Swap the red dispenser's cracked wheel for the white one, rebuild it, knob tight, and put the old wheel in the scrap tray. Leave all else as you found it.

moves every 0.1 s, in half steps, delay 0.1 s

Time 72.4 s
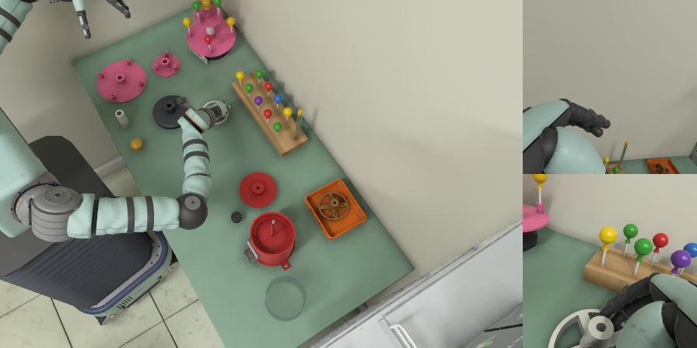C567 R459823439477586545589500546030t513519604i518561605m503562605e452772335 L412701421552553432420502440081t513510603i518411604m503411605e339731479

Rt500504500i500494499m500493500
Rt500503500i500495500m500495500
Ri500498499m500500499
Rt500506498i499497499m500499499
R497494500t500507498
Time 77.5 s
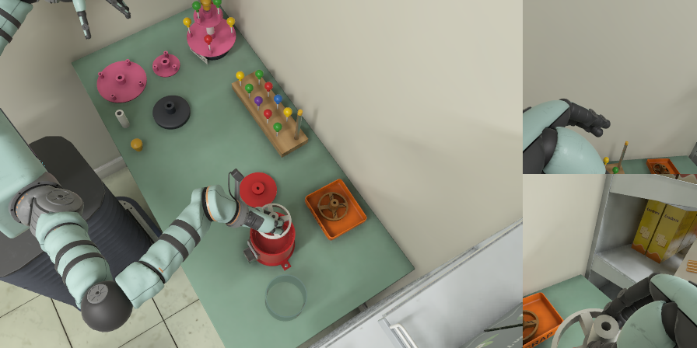C567 R505769330532587537579498439017t513524604i518554605m503554605e427717271 L412701421552553433420502440081t513510603i518411604m503411605e339731479

hold
hold
R496508501
R496524501
R497544500
R497562500
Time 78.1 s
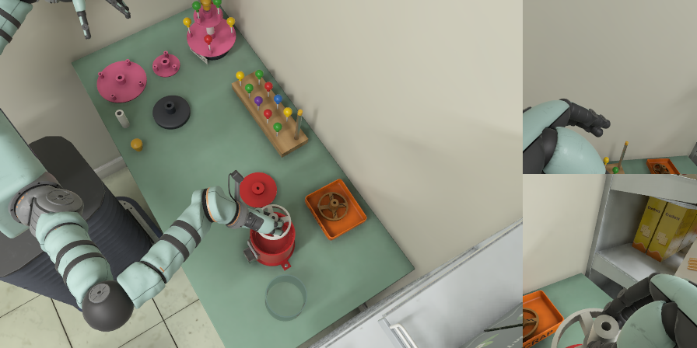C567 R505771330532587537579498439017t513524604i518554605m503554605e427717271 L412701421552553433420502440081t513510603i518411604m503411605e339731479

R496568501
R497570500
R497570500
R496568501
R496556501
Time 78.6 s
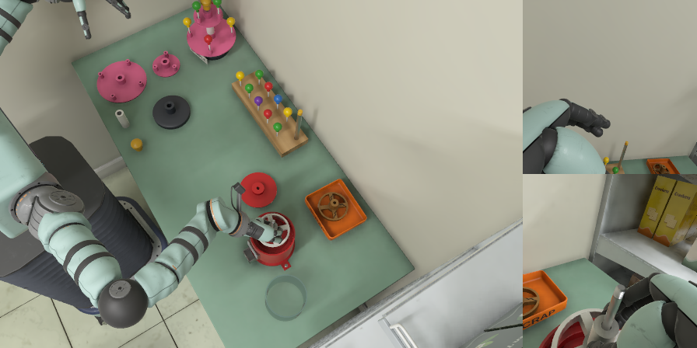C567 R506792330532587537579498439017t513524604i518554605m503554605e433724273 L412701421552553433420502440081t513510603i518411604m503411605e339731479

R497540500
R497522500
R496510501t501505499i500497499m500497499
Rt500502500i500499500m500499500
Rt500499500i500501500m500501500
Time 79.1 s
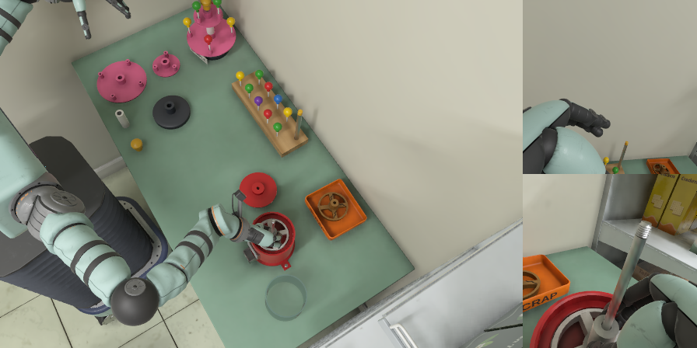C567 R505802330532587537579498439017t513524604i518554605m503554605e436729275 L412701421552553433420502440081t513510603i518411604m503411605e339731479

Rt500499500i500501500m500501500
Rt500498500i500502500m500502500
Rt500497500i500502500m500503500
Rt500494500i500506500m500506500
Rt500494500i500507500m500506500
hold
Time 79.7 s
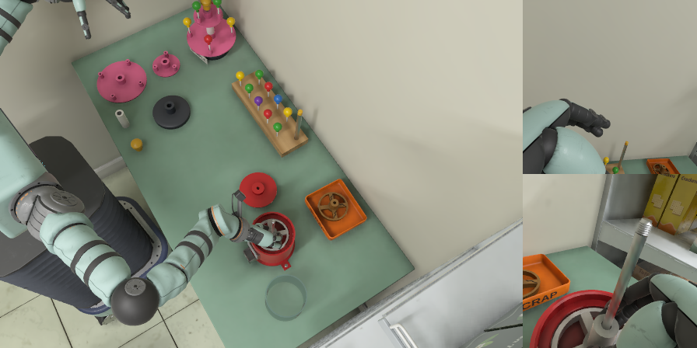C567 R505803330532587537579498439028t513519604i518559606m503560605e436729275 L412701421552553433420502440081t513510603i518411604m503411605e339731479

hold
Rm501501500
hold
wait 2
R495488496t500498500i500501500m500502500
R491478491
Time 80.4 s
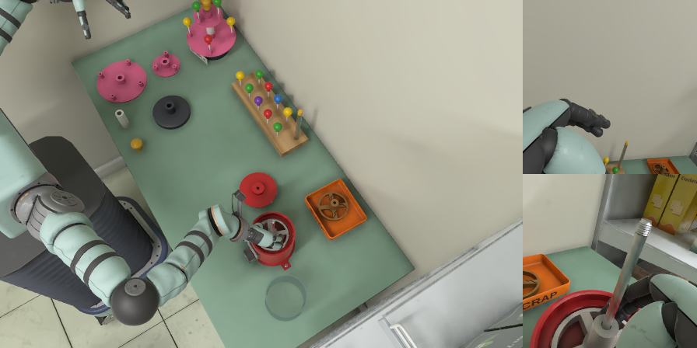C567 R505802330532587537579498439035t513516604i518563606m504563605e436729275 L412701421552553433420502440081t513510603i518411604m503411605e339731479

R485464486m500501500
R480452482
R478446476
R479448473496500501500t500501500i500499500
R486464470487502499500m500499500
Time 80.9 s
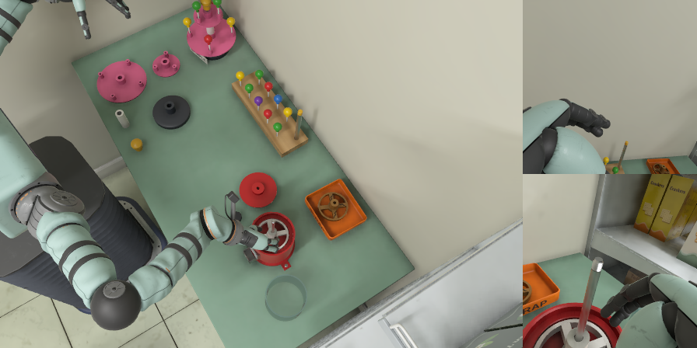C567 R502793326532587537579497439037t512514604i518564606m504565605e430720272 L412701421552553432420502440081t513510603i518411604m503411605e339731479

R495488465478506501500t500502500i500498500m500498500e494498495
R501506460471508501500t500504500i499497500e509516499
R506514459468508500500t500501500i500498500m500498500
R506516457467508499500t500502500i500497500
R504518458464508498500t501506499i500495499m500497499
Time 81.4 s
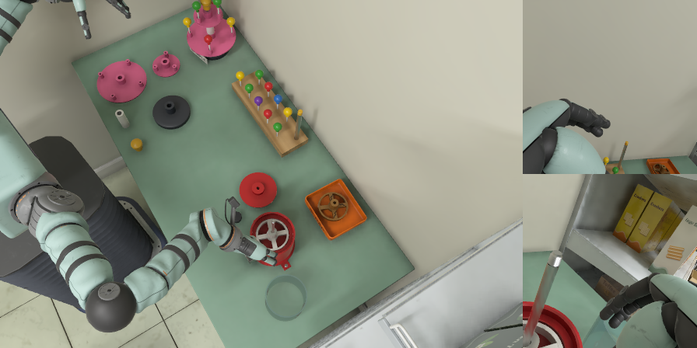C567 R501792314533593514575483437032t513517604i518561606m504562605e428719271 L412701421552553433420502440081t513510603i518411604m503411605e339731479

R504518458464508498500t500500501i500499500m500499500
R504518458466508500500t500504500i500497500m500498500
R504518460467506499500t500500501i500501500
R505516465470506499500t500503500i500498500
R503512473478506501500t500499500i500501500m500499500
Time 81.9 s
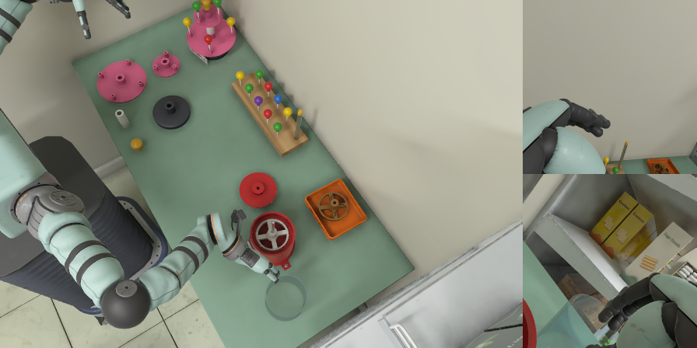C567 R503797303533593484572464440026t513521604i518558605m504560605e433725273 L412701421552553433420502440081t513510603i518411604m503411605e339731479

R500506483487504499500t500499500
hold
R496496498
hold
hold
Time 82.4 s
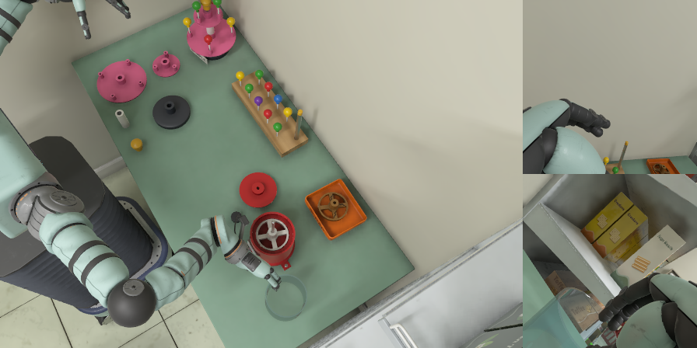C567 R504799298533591473570458442026t513520605i518559605m504559605e435728274 L412701421552553433420502440081t513510603i518411604m503411605e339731479

R498510501499500498500t500501500i500499500m500499500
R500524503t500504499i500497499
R500534503t500502500i500498500m500498500
R498538501t500502500m499500500
R497528502t500506499i500497500m500498500
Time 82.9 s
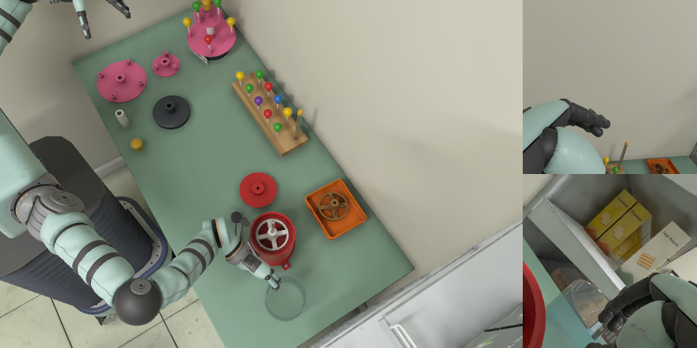C567 R504804298533590473570457442022t513522604i518557605m504558605e437731275 L412701421552553433420502440081t513510603i518411604m503411605e339731479

R496514501t500504500i500496500m500496500
R497504500t500503500i500496500
Rt500502500i500496500m500496500
Rt500503500i500496500m500496500
Ri500495500m500496500
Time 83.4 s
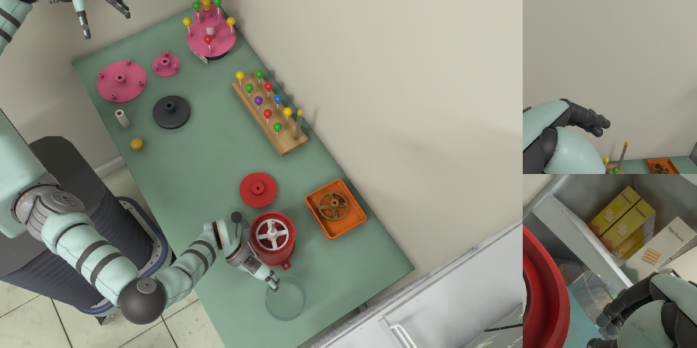C567 R504809298533590473570457442013t513527604i518551605m504553605e439734276 L412701421552553433420502440081t513510603i518411604m503411605e339731479

Rt500503500i500495500m500495500
Rt500503500i500495500m500495500
Rt500503500i500495500m500495500
Rt499503500i500499500m500495500
Rt499499500m500495500
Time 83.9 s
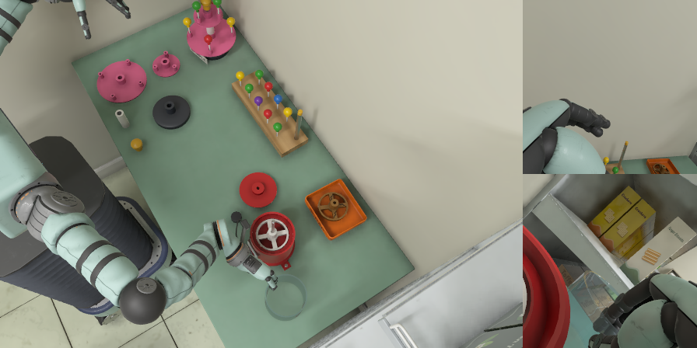C567 R504809298533590473570457442003t513531604i518546606m504546605e439734276 L412701421552553433420502440081t513510603i518411604m503411605e339731479

Rt500504498i499495498m500499499
Rt501510497i499491497m500498498
R496494501t502515495i499489496m500497497
R496484501
R498468501m500496498
R496440505
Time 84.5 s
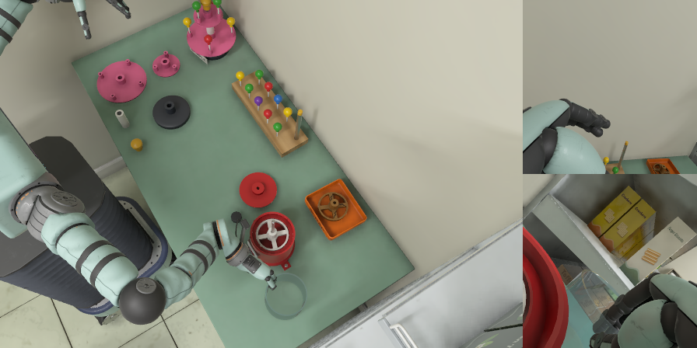C567 R504809299533590473570457442000t513532604i517544605m503545605e438733276 L412701421552553433420502440081t513510603i518411604m503411605e339731479

R493416510497498500500
R492402516497494500500
R491396521500492500500
R490396524500492500500
R490396524500492500500
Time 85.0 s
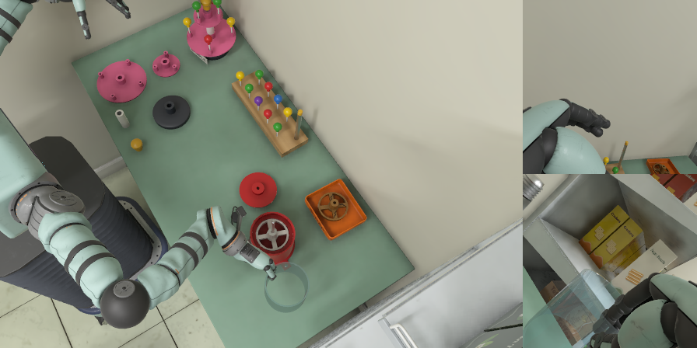C567 R503790301534590473572457445000t513532604i517544605m503545605e432723273 L412701421552553432420502440081t513510603i518411604m503411605e339731479

R490396524500492500500
R490396524499492498500
R490402527499492498500
R487408534499492498500
R483426546500492500500
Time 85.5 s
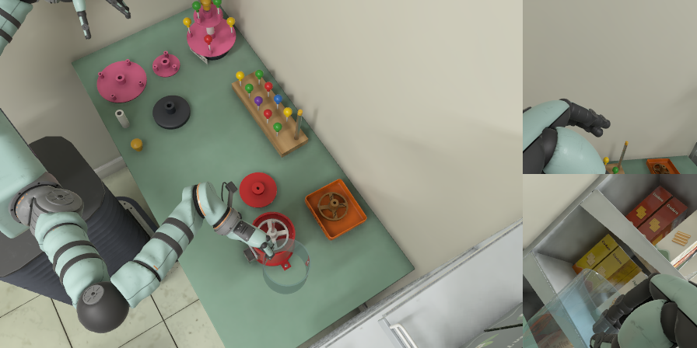C567 R501760309536590476576457451000t513532604i517544605m503545605e425715270 L412701421552553432420502440081t513510603i518411604m503411605e339731479

R479448561500492500500
R475470576499492498500
R473488587500492497500
R474504584502492499500
R478520572500494500500e552536546
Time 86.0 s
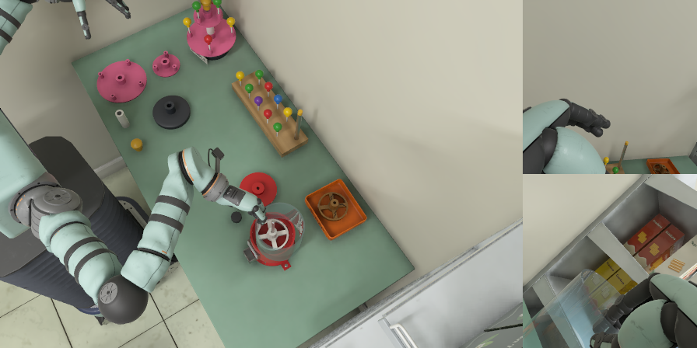C567 R497748325537590479579457457000t513532604i517544605m503545605e435722276 L412701421552553433420502440081t513510603i518411604m503411605e339731479

R484540543
R490560514
R494570499
R497570495
R497566500
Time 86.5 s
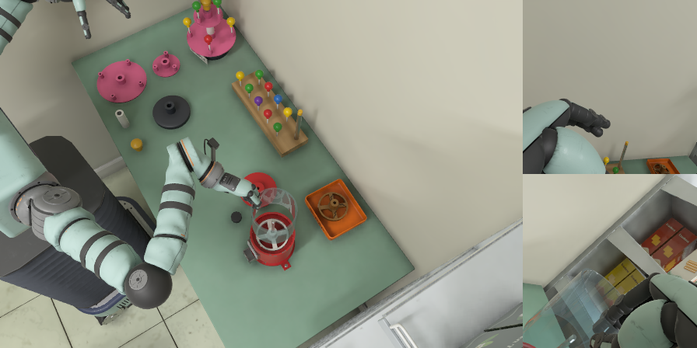C567 R494760338538590480581457459000t513532604i517544605m503545605e442729282 L412701421552553432420502440081t513510603i518411604m503411605e339731479

R497560502
R497542502
R494524499
R494508499
hold
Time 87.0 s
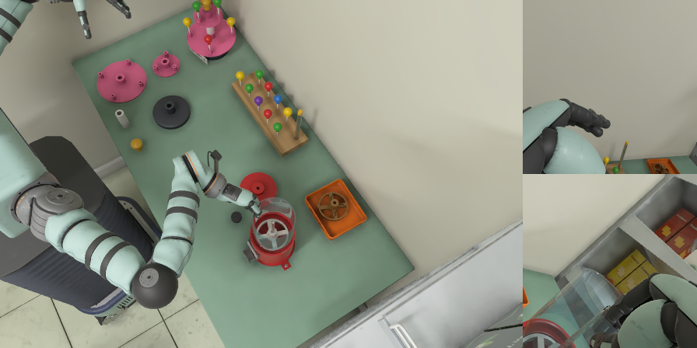C567 R494777337538590480581457459000t513532604i517544605m503545605e444734283 L412701421552553432420502440081t513510603i518411604m503411605e339731479

R497496500
hold
hold
R496504498498500497500
R495512496497500492500
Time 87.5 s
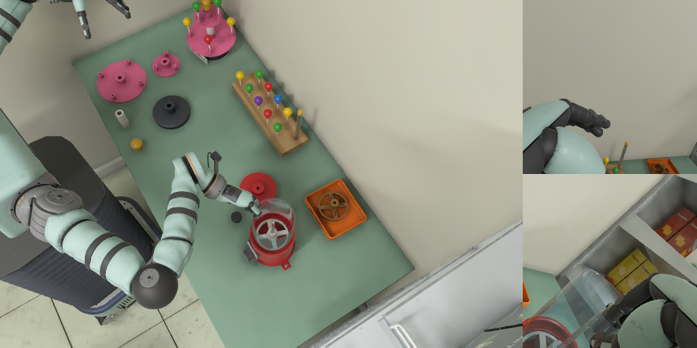C567 R494777337538590480581457459000t513532604i517544605m503545605e444734283 L412701421552553433420502440081t513510603i518411604m503411605e339731479

R494514499496500491500
R493512500497500492500
R492510503498500494500
R492508503
R492504503499500498500
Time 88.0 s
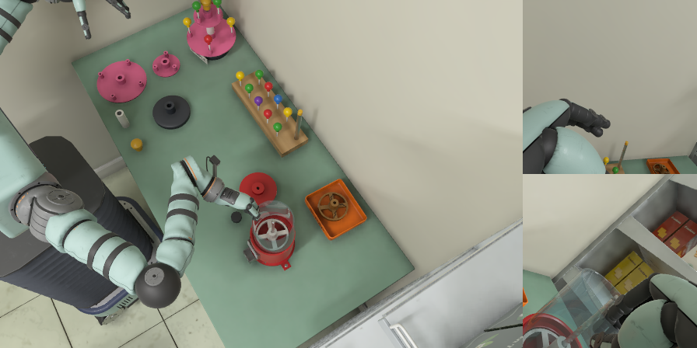C567 R493782337543587478578452460000t513532604i517544605m503545605e445737284 L412701421552553433420502440081t513510603i518411604m503411605e339731479

R490502503
R491502501500500500500
R496502501501500502500
R502502499502500503500
R505500497502500506500
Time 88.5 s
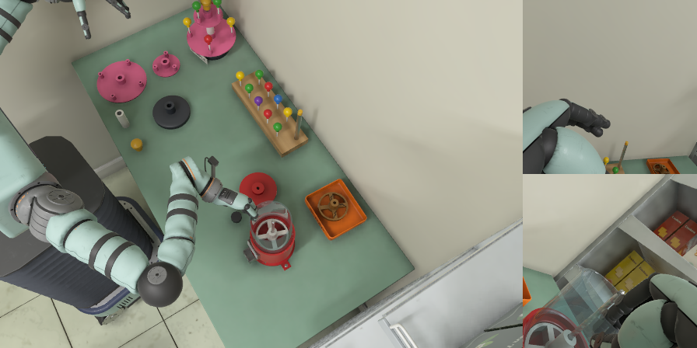C567 R492784337543588478578452460000t513532604i517544605m503545605e446738284 L412701421552553433420502440081t513510603i518411604m503411605e339731479

R505500497503500508500
R505498497503500505500
hold
R499498498
hold
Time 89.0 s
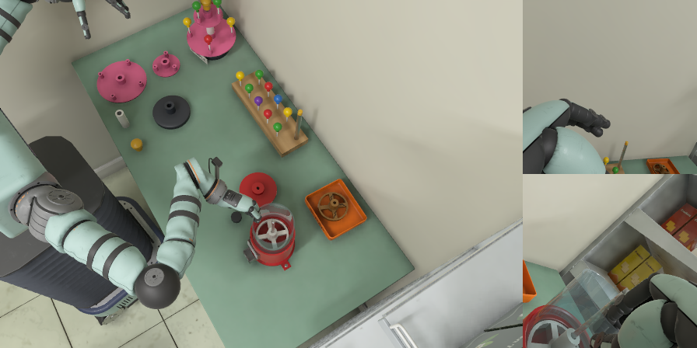C567 R494785337539590480580457459000t513532604i517544605m503545605e445737283 L412701421552553433420502440081t513510603i518411604m503411605e339731479

hold
R497498500500498500500t502511496i500494497
Rt500504499i500498499m500499499
R497498500500500500500t500499500i500501500m500501500
Rt500498500m500501500
Rt500498500i500501500m500502500
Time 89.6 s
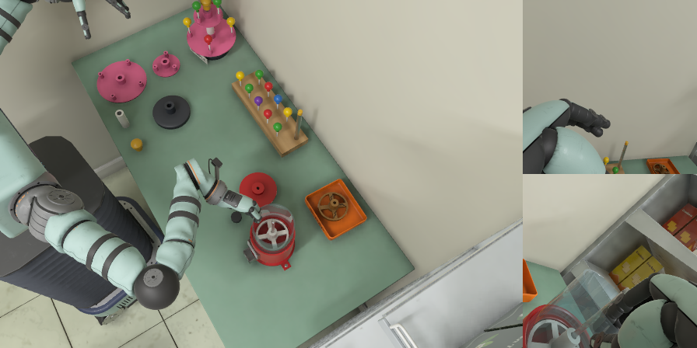C567 R494785336538590481581457460001t513532604i518545605m503546605e445737283 L412701421552553432420502440081t513510603i518411604m503411605e339731479

Rt500497500i500502500m500502500
Rt500494500i500507500m500506500
Rt500489500i500512500m500511500
Rt500492500
hold
hold
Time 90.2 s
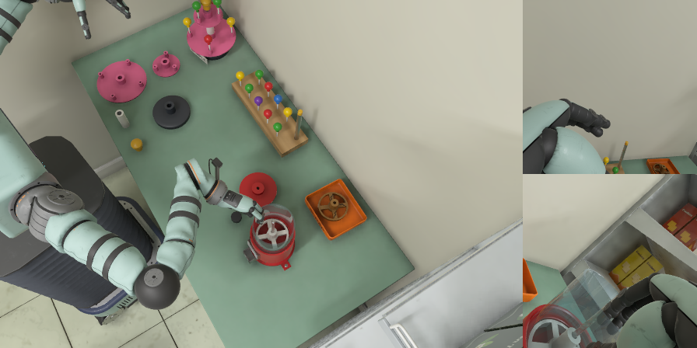C567 R494785337538590481581457460019t513523604i518554605m503555605e445737283 L412701421552553433420502440081t513510603i518411604m503411605e339731479

hold
R497494502
R496484501
R497472500
R496458505
R497452517502500503500t500497501i500502500m501502500
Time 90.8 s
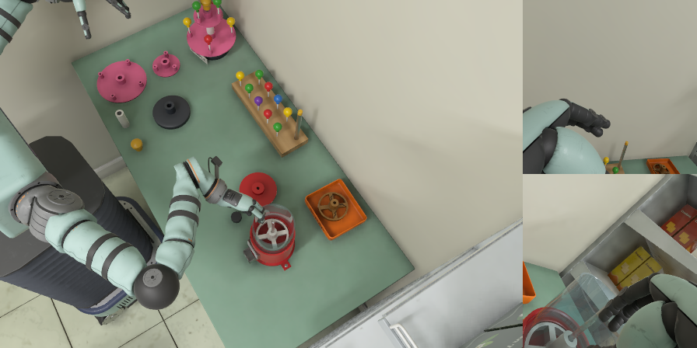C567 R494782337538590481581457460026t513520604i518558606m503559605e444736283 L412701421552553433420502440081t513510603i518411604m503411605e339731479

R500472549504498509500
R504498578506496515500t500497500i500503500m500502500
R503522588508494519500t500497500i500503500m500503500
R503538584508494519500t500499500i500502500m500502500
R501556568508494519500t500497500i500503500m500504500
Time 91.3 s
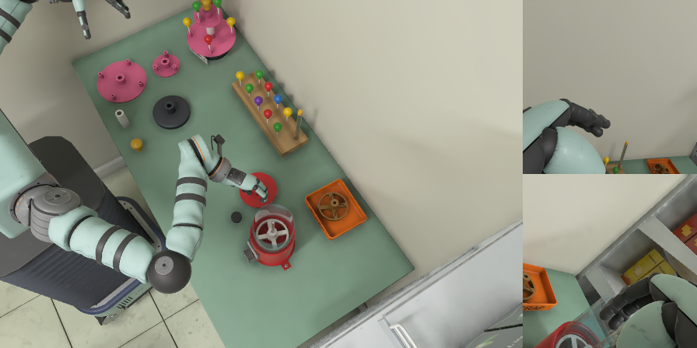C567 R494779352528595486586468460032t512517605i518562606m503561605e451741293 L412701421552553433420502440081t513510603i518411604m503411605e339731479

R500572552509494520500t500498500i500502500m500502500
R500584542511496519500t500496500i500504500m500504500
R501590536510494517500t500498500i500502500m500501500
R500592532510494517500t500495500i500504500m500504500
R501586529510496517500t501498500i500502500m500502500
